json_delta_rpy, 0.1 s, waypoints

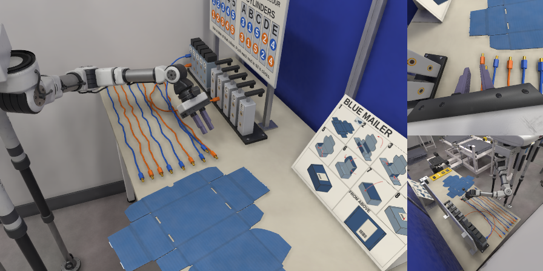R 786 -52 82, 30 -63 -71, -90 -43 0, 22. Base. Camera 447 -968 847, 26 73 -63, 94 -33 0

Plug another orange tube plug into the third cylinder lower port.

{"arm": {"position": {"x": -3.3, "y": -17.7, "z": -22.7}, "rotation": {"roll": -0.5, "pitch": 0.1, "yaw": -8.5}}, "base": {"forward": 0.4, "left": 0.0, "turn_left": 0.0}}
